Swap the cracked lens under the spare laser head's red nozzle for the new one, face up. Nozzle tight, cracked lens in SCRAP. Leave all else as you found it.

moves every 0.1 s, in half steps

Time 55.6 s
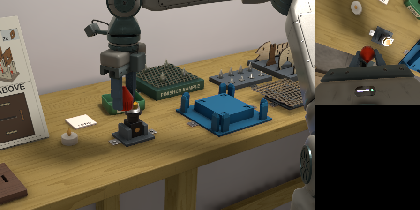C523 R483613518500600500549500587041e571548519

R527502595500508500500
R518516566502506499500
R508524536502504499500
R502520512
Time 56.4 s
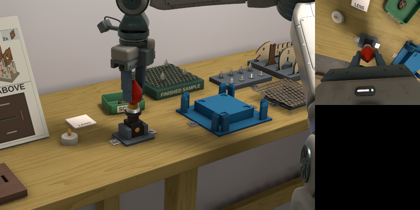C523 R487616533500600500553500585041e574552522

R500508500
R500516500
R500522500
R500522500
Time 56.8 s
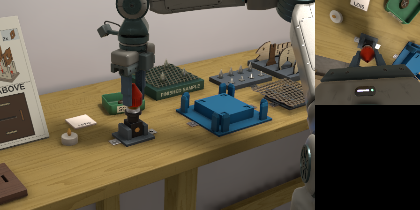C523 R487619532500600500553500585041e574553522

R500520500
R500518500
hold
R500504500
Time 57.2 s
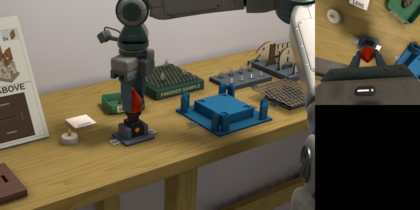C523 R487622532500600500553500585041e574554523

hold
hold
R500500500500530500500e501496497
R500500500500562500500
R500500500500590500500
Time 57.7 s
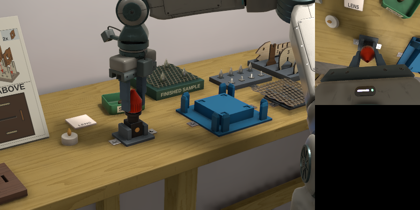C523 R487622532500600500568500573041e574553522

R500500500500606500500
R500500500500616500500
R500500500500618500500e486464466
R500500500500618500500
